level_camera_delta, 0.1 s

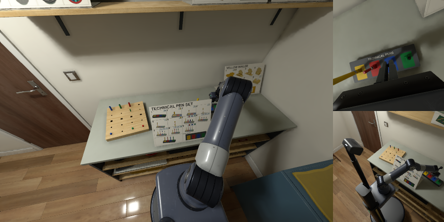R 394 667 686, -1 93 36, 100 -1 5, 7. Base. Head -9 49. Camera 1598, 0 76 65, 100 0 0

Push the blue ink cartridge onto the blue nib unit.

R500495500500500500493 B500500500
